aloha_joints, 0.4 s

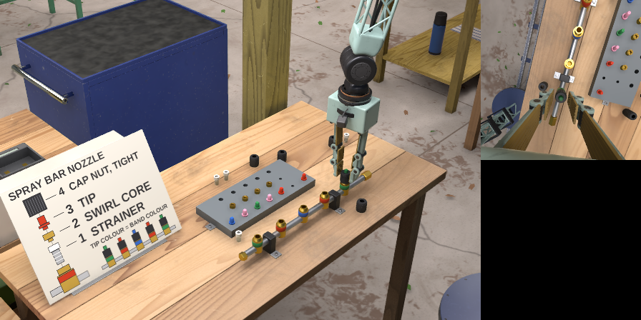R joints -6 43 125 1 12 -49, 643 61 111, 0 0 -100, 80 -60 0, 39. Torso joints 249. Base. Camera 890 1667 1248, 3 -82 -57, -100 -4 0
[-0.097, 0.753, 2.185, 0.019, 0.204, -0.854, 0.22, 0.249, 0.000, 0.000, 0.000]

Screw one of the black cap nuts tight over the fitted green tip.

[-0.097, 0.754, 2.182, 0.014, 0.208, -1.501, 0.22, 0.249, 0.000, 0.000, 0.000]
